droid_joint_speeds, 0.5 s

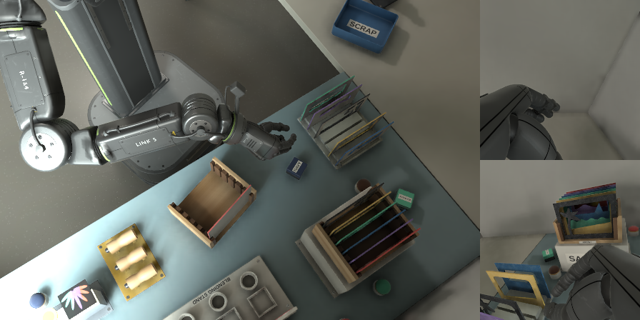R joints 49 36 -58 102 34 -44 97, 597 -26 147, 17 79 -58, 97 -24 -4, 2, tips 13 29 104, 13 51 105, 6 36 62, -8 34 56, -18 32 50. L joints -15 132 32 134 -124 74 -6, 512 261 414, 83 -24 -50, -29 -96 -2, 81, tips 13 10 103, 18 -89 104, 3 -89 105, -11 -90 102, -24 -88 86. Torso joints 709. Base. Camera 789 -379 1030, -24 26 -94, 75 66 -1

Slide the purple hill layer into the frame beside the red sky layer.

[-0.06, -0.39, -0.10, -0.29, -0.36, -0.03, 0.13, 0.97, 0.000, 0.000, 0.000, 0.000, 0.000, 0.000, 0.000, 0.000, 0.000, 0.000, 0.000, 0.000, 0.000, 0.000, 0.000, 0.00, 0.00, 0.00, 0.00, 0.00, 0.00, 0.00, 0.00, 0.000, 0.000, 0.000, 0.000, 0.000, 0.000, 0.000, 0.000, 0.000, 0.000, 0.000, 0.000, 0.000, 0.000, 0.000, 0.001, 0.000, 0.000, 0.000]
